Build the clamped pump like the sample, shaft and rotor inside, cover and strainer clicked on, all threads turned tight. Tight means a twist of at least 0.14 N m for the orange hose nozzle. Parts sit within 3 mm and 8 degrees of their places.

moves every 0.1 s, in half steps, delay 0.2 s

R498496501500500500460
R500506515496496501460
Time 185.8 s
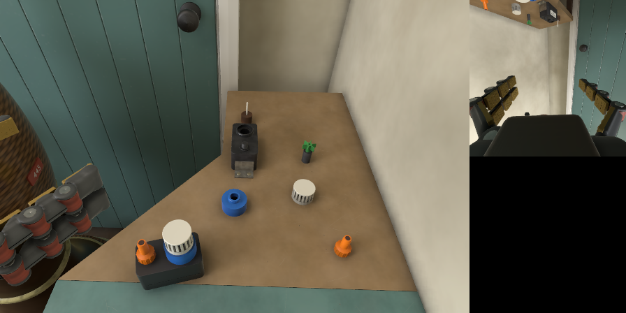C545 R457551299558507581419502558132e390456289

R506520532489488503460
R510534552482480506500
R512544561476476506500
R511548565474474506460
R507548562472474505460
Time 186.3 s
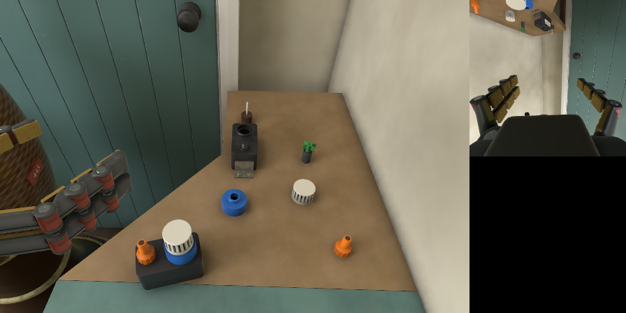C545 R460558309547519586412505546118e396456293

R504546557472472503460
R501542554473472501460
R502540550471472501460
R501538546471474499460
R501536544472474497461
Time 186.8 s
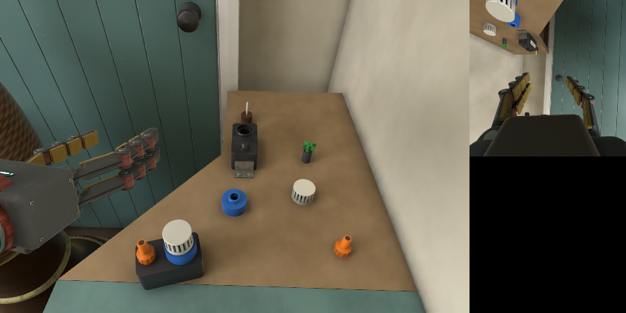C545 R462571324523542588403511520073e405455303

R501534539474472498500
R503532536474472496500
R504530534473472493500
R506526532473472493500
R507524529475472492500
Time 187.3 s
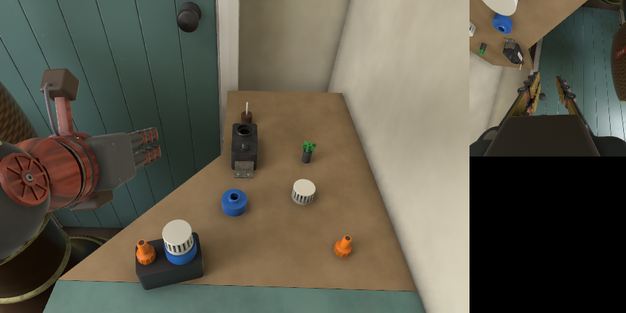C545 R463582334503562578402516490034e411453314

R510522527476472490500
R512518526476472490500
R514516526476470488500
R517514525477470486500
R518512525479472486500
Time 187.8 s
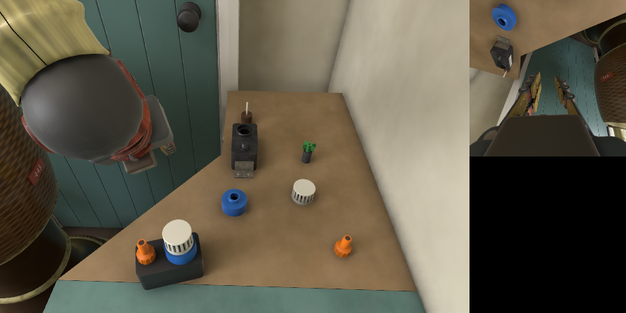C545 R468589342489580559412519457034e416451326

R520510526479472486500
R522510526479472484500
R526506527482470483500
R528504530482470483500
R529504532482470483500
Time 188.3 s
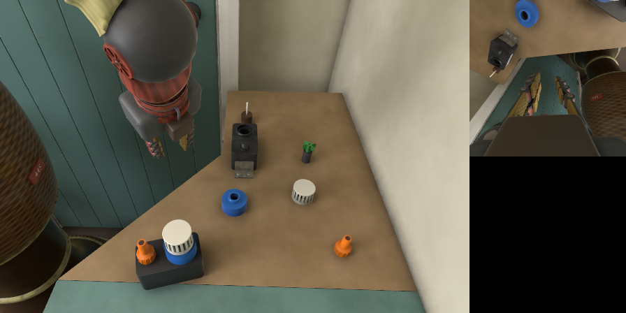C545 R474592349487591539430520432034e418449337

R531504534483470484500
R534502535484470482500
R536500538484472480500
R537500540486470480500
R536500544486470480500
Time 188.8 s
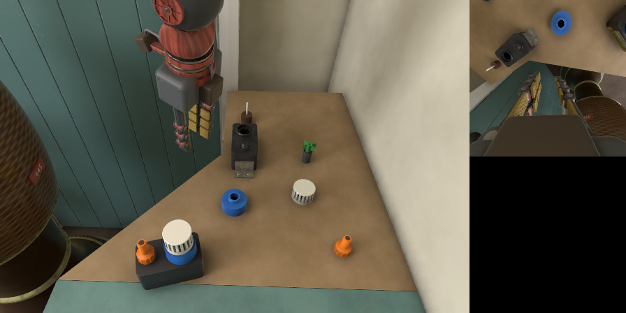C545 R484594359495598521455517412034e418448349

R538502547489470479500
R536500552489470479500
R536500554489470479500
R537500559491470479500
R536502563491468479500
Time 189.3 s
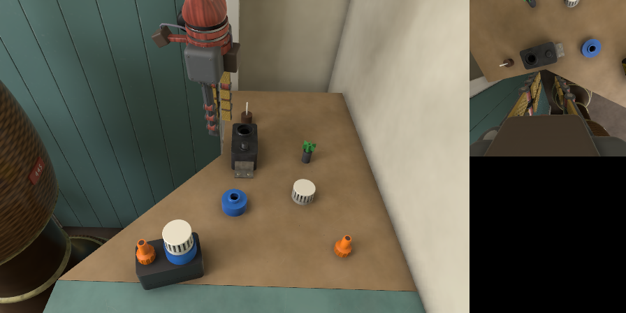C545 R495595373509599510485511402034e418448360

R534502568493468478500
R532502572493470478500
R529502573495470478500
R526502579495468478500
R521502571497472481500
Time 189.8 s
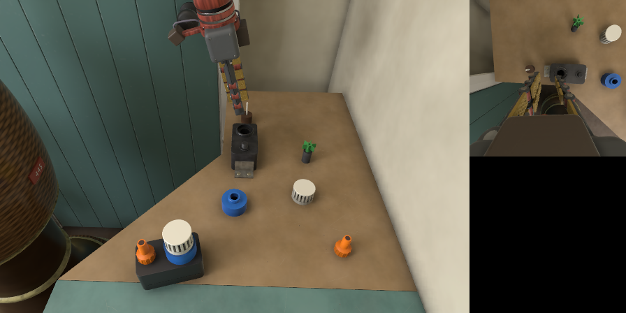C545 R504596393526596508516504401034e419451370

R516502562498478483500
R507500537499486487500
R500496515
hold
R499496496502500500500
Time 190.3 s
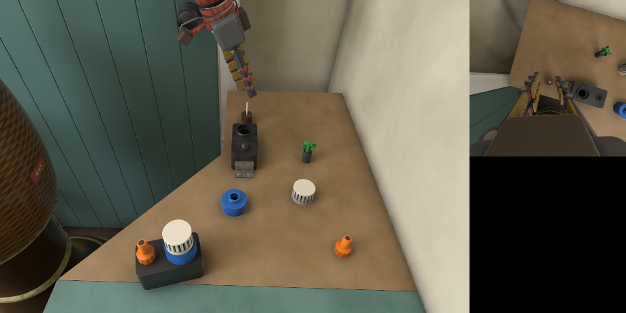C545 R508597405534593510530499405034e419452377

hold
hold
hold
hold
hold
R497494495
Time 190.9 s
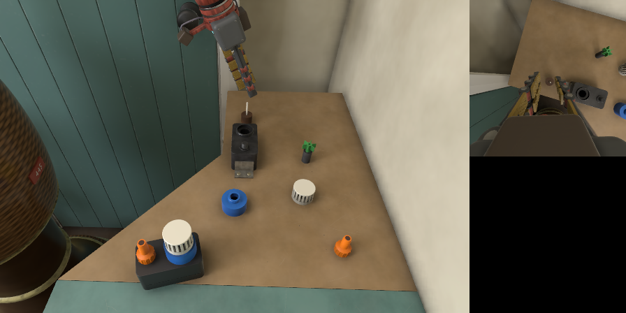C545 R508597405534593511530500405034e419452377

R495494495
R497494497
hold
hold
R501518494500500500482
R504538491500502500500
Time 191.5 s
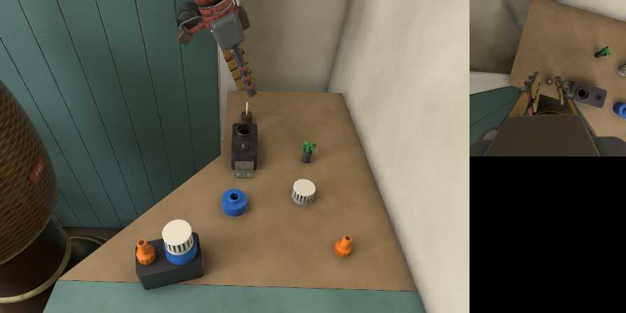C545 R507596404534593511530500405034e418452377

R502544492
R501532496
R497516497
hold
R497496497
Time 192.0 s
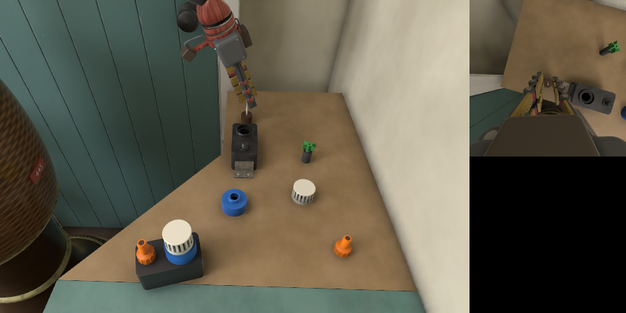C545 R509606403534593510529500404016e423458377

R499496498500500500484
hold
hold
hold
hold
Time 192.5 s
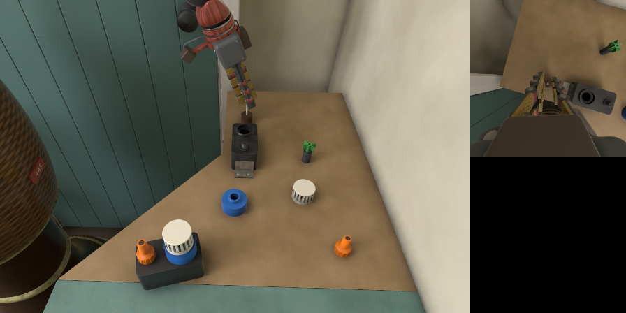C545 R508606403534593510529500404014e424458377

hold
hold
hold
hold
hold
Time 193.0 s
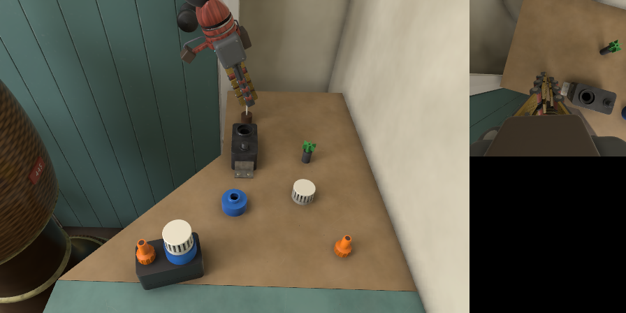C545 R508606403534593510529500404003e423458377

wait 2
R499474498
R499448496
R498428483500502500500
R494424466500506500500
R494432443500510500500
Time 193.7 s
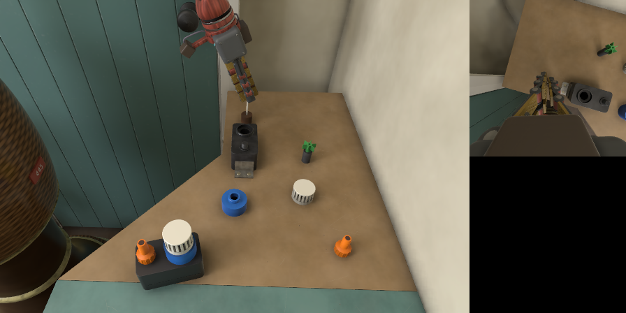C545 R508597402534593510528500404002e419452375

R495446420500514500500
R493468412500516500500
R493484414500514500500
R493504438498510501500
R496516466498506501500
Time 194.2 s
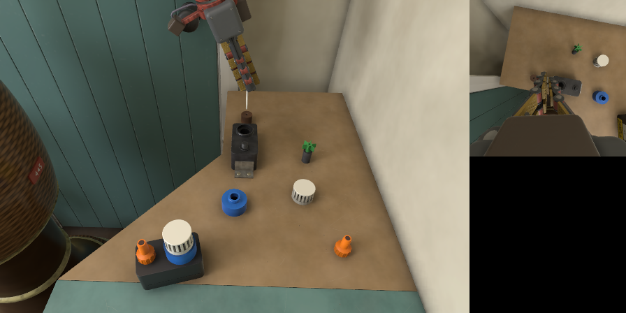C545 R507586382536593507517500401002e411444366

R498514485498504500500
hold
hold
hold
R496520499
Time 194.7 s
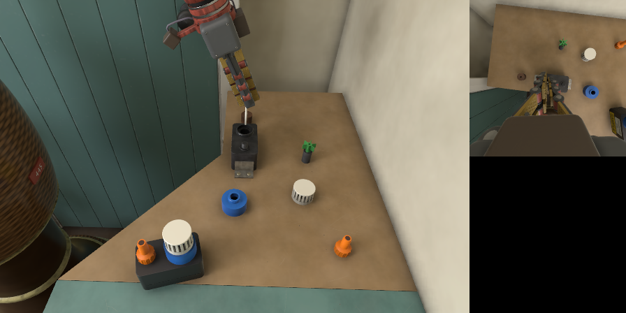C545 R507588378536593504514499401002e413445365

R496544499
R496556499
R500550498
R499538498
R497524497
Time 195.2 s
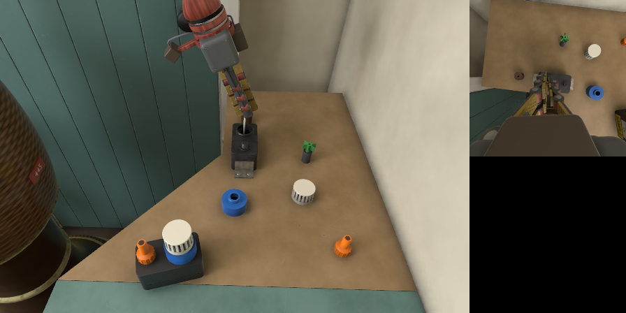C545 R506598378535593504514499401002e419451366

hold
R497500497
hold
hold
R498496500500500500514
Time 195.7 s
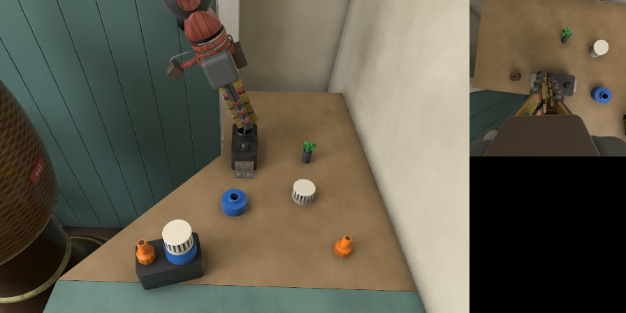C545 R506603378536593504514499401002e421454366

hold
hold
hold
hold
hold
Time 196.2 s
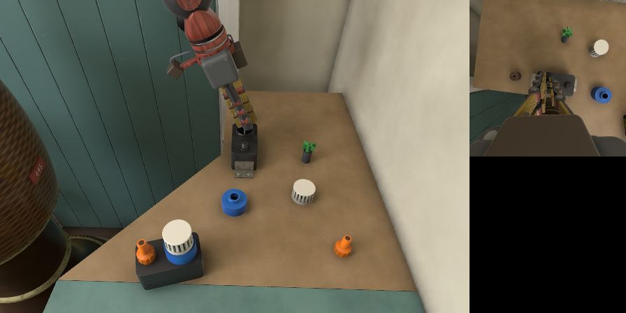C545 R506603378536593504514499401014e421453366

hold
hold
R505478495501500502500
R516462492500500508524
R545462486499504514500
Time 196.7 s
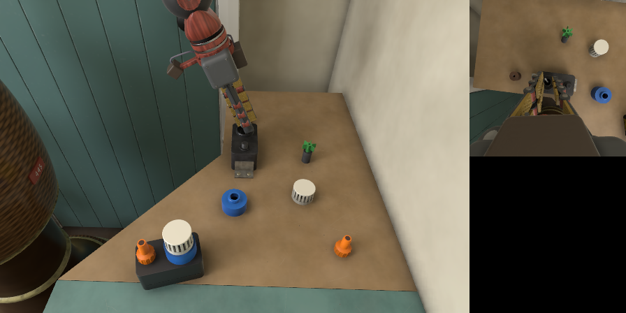C545 R506603378535593504514499401020e420453365

R571476479497506522500
R591488473498506526500
R596498470498506526500
R590506471498504526500
R581510475496504524500
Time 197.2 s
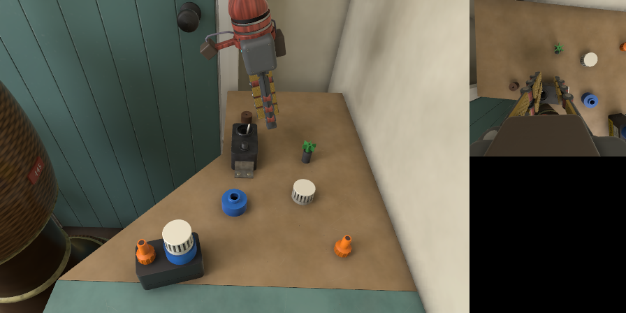C545 R523596373518598502510500401037e434462363

R558520482498504516500
R532530487500502510500
R510522494
R500504498500500500500
R498496500
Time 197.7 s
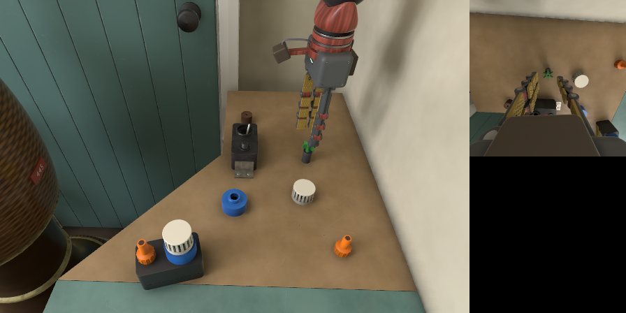C545 R540603368499600500508500400044e449481362

hold
R499500498500500500492
R498506500500498500500
R498516500500496498500
R498520500
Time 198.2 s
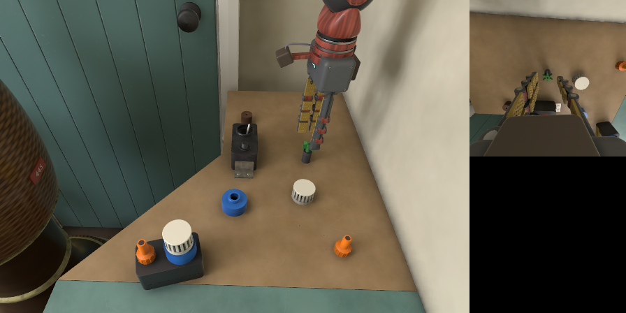C545 R540603369499600500508500400044e449482362

R497518497
R497510497500500500500
hold
hold
R498496500500500500464
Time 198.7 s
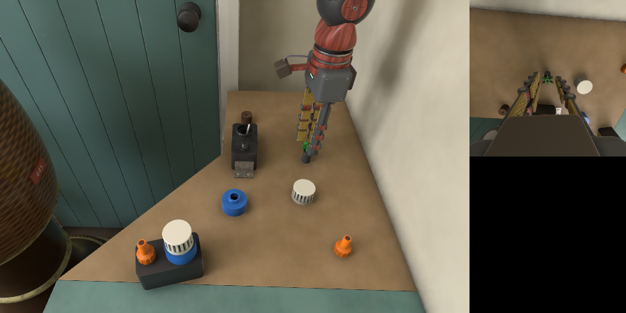C545 R540608369500600500509500400036e450484362

hold
hold
hold
hold
hold
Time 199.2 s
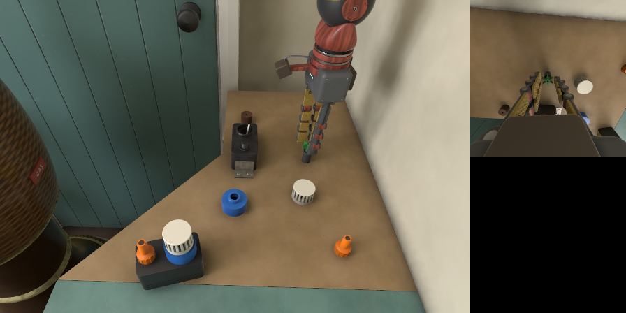C545 R540608369500600500509500400026e450484362

hold
hold
hold
hold
R494468499
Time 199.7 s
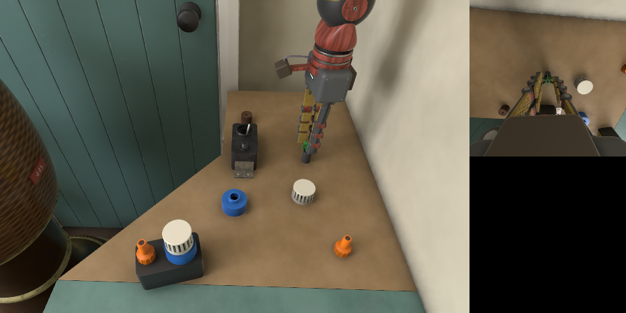C545 R540608369500600500509500400025e450484362

R489440501
R471416509500498498500
R446416519500496500500
R427424527500496502500
R416440531500494502500
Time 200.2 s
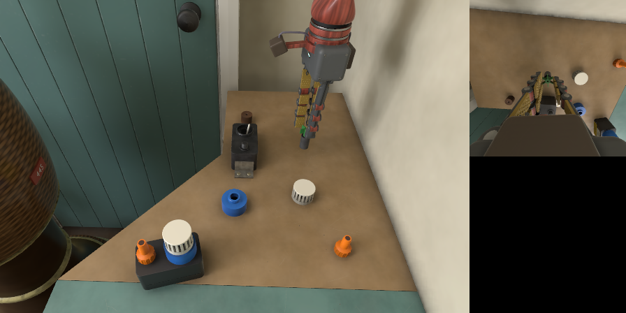C545 R532591372501600500511500401025e442471363

R411462534500494502500
R414478532501494502500
R435502523501494504500
R462516513
R483516504
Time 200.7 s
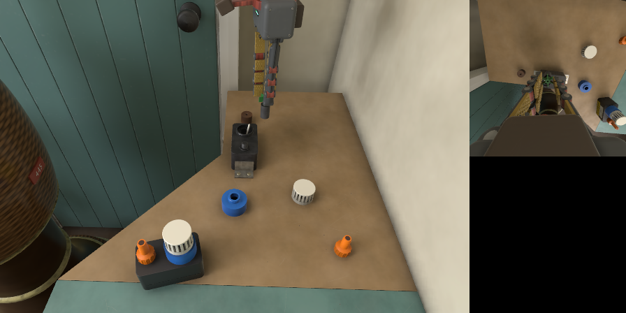C545 R513585380501600500516500401025e428455367

hold
hold
hold
R497496497
hold
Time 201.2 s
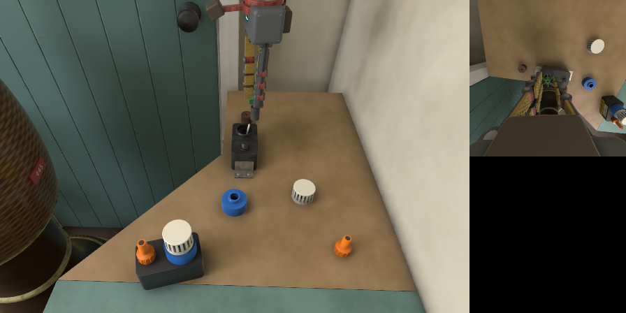C545 R511587380500600500516500401025e428455367

hold
R500498498
hold
hold
hold
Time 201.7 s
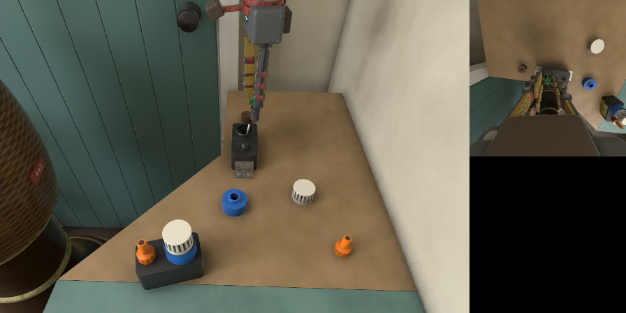C545 R511588380500600500516500401025e428456367

R486504497
R476514496
R480516497
R492512498
R499510498
R497508495
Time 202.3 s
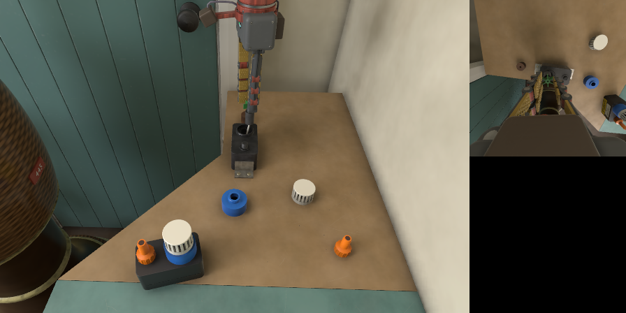C545 R508591380500600500516500401025e428456367

R491504494
R487500493
R487500493
R489502493
R493506494
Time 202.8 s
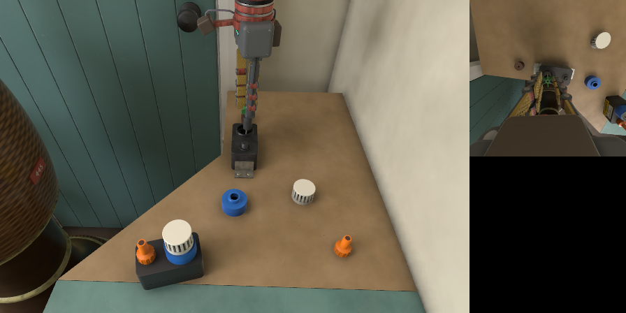C545 R507593379500600500516500401025e428456367

R497510497
R499512498
R499510498
R497504497
hold
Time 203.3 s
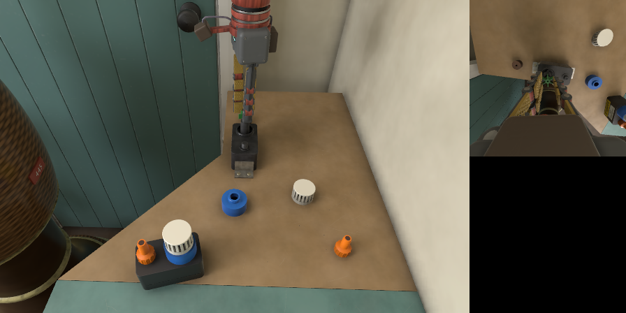C545 R506597379499600500516500401025e429458367

hold
hold
hold
hold
R498512500
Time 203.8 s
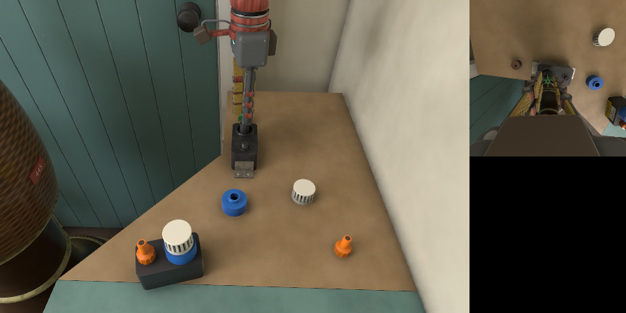C545 R506597378500600500516500401025e429458367

R498528500
R499532498
R499522498
R499508498
R497500497
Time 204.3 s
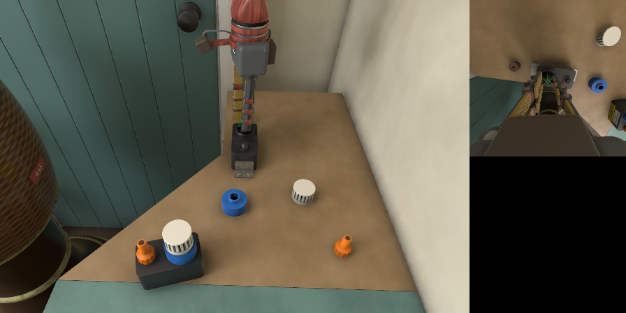C545 R506604379499600500516500401025e432461367

hold
hold
R498496500500500500511
hold
hold
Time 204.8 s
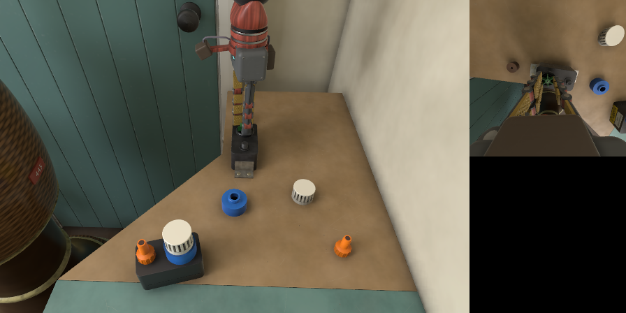C545 R506604379500600500516500401025e432461367

hold
hold
hold
hold
hold
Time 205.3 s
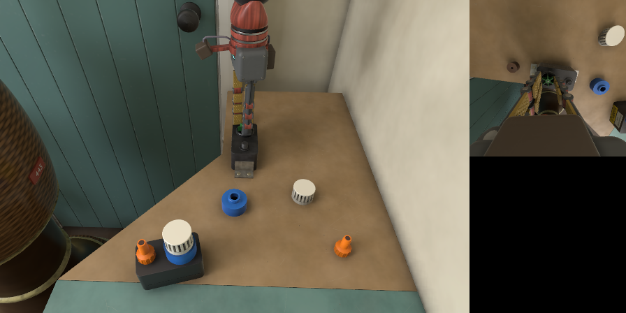C545 R506604379500600500516500401036e432461368

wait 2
R497478489501502496500
R494460474502504490530
R488458439502510482500
R482472409502518474500
R480488392501522469500
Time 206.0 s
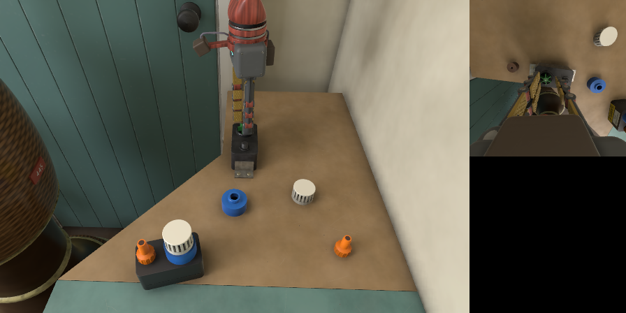C545 R506599375505600501514500401036e426455364

R478500389501522471500
R480514392499522471500
R482524397497522470500
R484538424498516477500
R490542456498510483500
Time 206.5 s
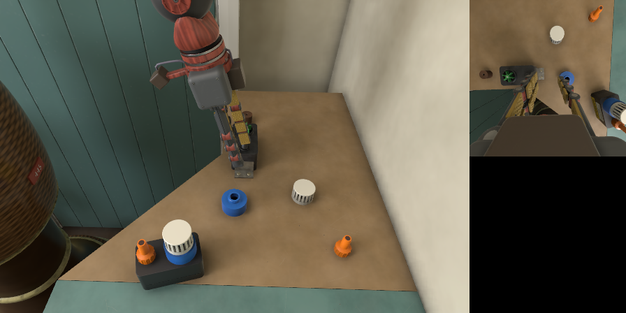C545 R501599346532595498494500400055e416450350

R495530480
hold
hold
hold
R497516495500500500493
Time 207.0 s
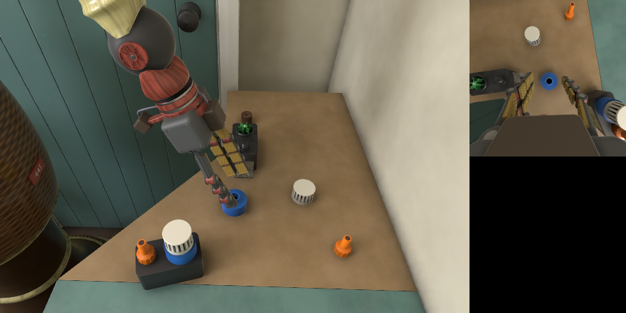C545 R499606338541591495487500401066e417453347

R498534493
R497542495
R499534496
R496520499
R496502499
